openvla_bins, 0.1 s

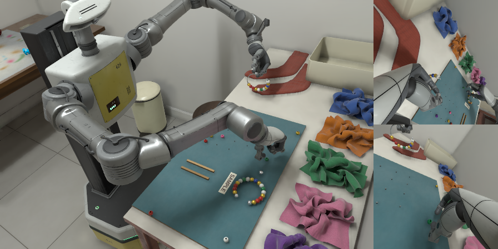R 270 99 986, 12 75 66, 86 -41 31, 10, tips 17 32 122, 18 69 124, 6 47 80, -11 43 71. L 281 -211 1195, -42 74 -52, -67 -64 -37, 1, tips 17 -39 134, 17 -63 135, 7 -49 68, -11 -47 60. Camera 786, -11 -75 -65

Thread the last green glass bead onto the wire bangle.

128 132 132 128 128 128 24 128 128 128 128 128 128 128 128 128 128 128 128 128 128 128 128 128 128 0 128 128 128 128 128 128 128 128 128 128 128 128
